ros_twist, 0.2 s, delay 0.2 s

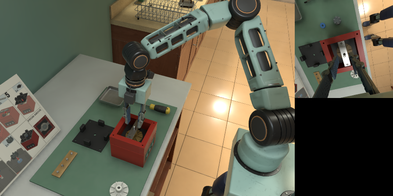R 466 7 187, 1 0 -100, -100 0 -1, 36. Base. Camera 223 575 855, 24 -70 -67, -93 -36 5

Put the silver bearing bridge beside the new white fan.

twist: {linear: {x: 0.000, y: 0.000, z: 0.000}, angular: {x: 0.00, y: 0.00, z: 0.00}}
gripper: {position: 0.036}
cmd_vel: {linear: {x: 0.000, y: 0.000}, angular: {z: 0.00}}
